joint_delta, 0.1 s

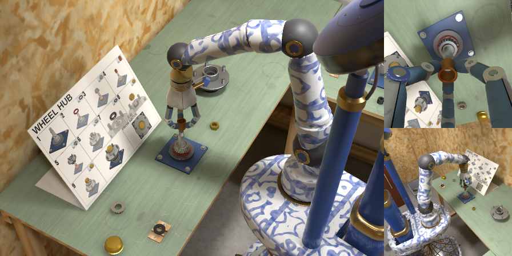R joints 2 10 23 111 -4 59 -115, 431 125 996, 0 1 -100, -74 67 0, 23, tips 0 -20 146, 17 9 146, -16 9 146. Torso joints 494. Base. Camera -353 988 2203, 45 -52 -73, -76 -65 0

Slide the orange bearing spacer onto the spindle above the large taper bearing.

R495513500505492488510485t500508497i491494496m509495496
